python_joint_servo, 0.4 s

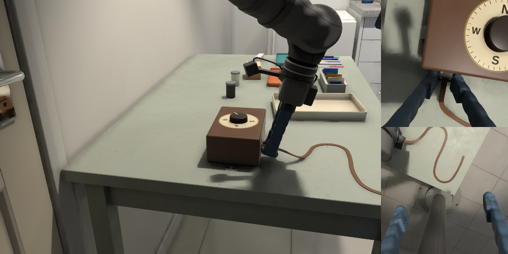R joints 111 19 -93 108 -104 106 -144, 416 0 1086, 0 0 -100, 32 -95 0, 124. L joints 96 27 -124 98 106 -84 171, 527 197 817, 7 25 -97, 96 -27 0, 20. Camera -157 368 1167, 92 0 -40, -2 -100 -4
right.servo_j([1.933, 0.334, -1.631, 1.885, -1.809, 1.844, -2.515])
right.gripper.move(0.124)
left.servo_j([1.668, 0.478, -2.161, 1.703, 1.851, -1.466, 2.984])
left.gripper.move(0.020)

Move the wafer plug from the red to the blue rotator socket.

right.servo_j([1.933, 0.336, -1.631, 1.886, -1.810, 1.843, -2.515])
left.servo_j([1.674, 0.445, -2.170, 1.700, 1.863, -1.459, 3.005])
left.gripper.move(0.000)
